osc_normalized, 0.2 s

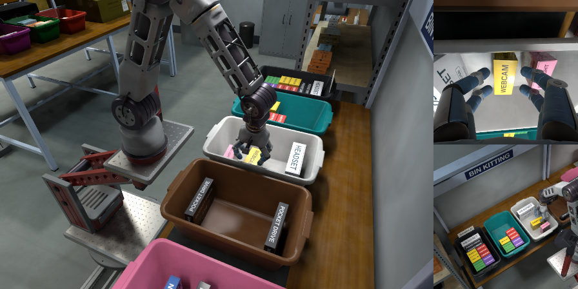R 669 59 118, -7 22 -97, -100 -3 7, 52, tips 18 -34 146, 18 34 146, -18 34 147, -18 -34 147. Base. Camera 836 -613 731, -31 70 -64, 92 40 0

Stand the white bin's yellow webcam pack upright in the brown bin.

[0.001, 0.000, -0.033, 0.000, 0.000, 0.000, 0.08, 0.000, 0.000, 0.000, 0.000, 0.000, 0.000, 0.000, 0.000, 0.000, 0.000, 0.000, 0.000, 0.000, 0.000, 0.000]
